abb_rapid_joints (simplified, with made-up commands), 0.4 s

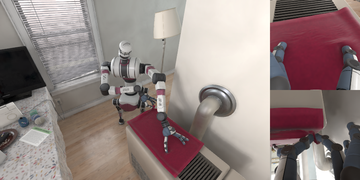R joints 107 -11 86 95 37 54 145, 511 328 758, 29 70 -65, -90 43 5, 0, tips 0 -10 144, 23 77 146, 0 6 148, -23 78 145. L joints 140 22 4 63 47 23 39, 906 521 742, 71 46 -53, 51 -86 -7, 126, tips 0 75 145, 23 -102 129, 0 -74 146, -23 -103 129. Torso joints 38. Camera 1455 346 1615, -80 -16 -57, -18 98 -3
T_ROB_R: MoveAbsJ [106.8,-10.8,85.9,95.5,37.4,54.5,145.4], v10, fine, tool0;
T_ROB_R: g_MoveTo 0.0;
T_ROB_R: Set_thumb [0.0,-10.4,143.9];
T_ROB_R: Set_index [23.0,77.1,145.5];
T_ROB_R: Set_middle [0.0,5.8,148.0];
T_ROB_R: Set_ring [-23.0,77.5,145.4];
T_ROB_L: MoveAbsJ [140.0,22.0,4.3,62.6,47.2,22.8,38.8], v10, fine, tool0;
T_ROB_L: g_MoveTo 126.1;
T_ROB_L: Set_thumb [0.0,74.8,144.7];
T_ROB_L: Set_index [23.0,-102.3,129.3];
T_ROB_L: Set_middle [0.0,-74.1,146.3];
T_ROB_L: Set_ring [-23.0,-103.0,128.8];
Set_torso [37.8];

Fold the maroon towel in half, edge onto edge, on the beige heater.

T_ROB_R: MoveAbsJ [106.7,-11.0,86.0,94.6,37.4,53.7,145.0], v10, fine, tool0;
T_ROB_R: Set_thumb [0.0,1.9,138.6];
T_ROB_R: Set_index [23.0,77.0,145.6];
T_ROB_R: Set_middle [0.0,-19.4,133.7];
T_ROB_R: Set_ring [-23.0,77.4,145.4];
T_ROB_L: MoveAbsJ [139.1,21.4,3.5,60.7,49.2,21.8,37.5], v20, fine, tool0;
T_ROB_L: Set_thumb [0.0,74.8,145.7];
T_ROB_L: Set_index [23.0,-102.3,129.4];
T_ROB_L: Set_middle [0.0,-74.2,146.1];
T_ROB_L: Set_ring [-23.0,-102.4,129.2];
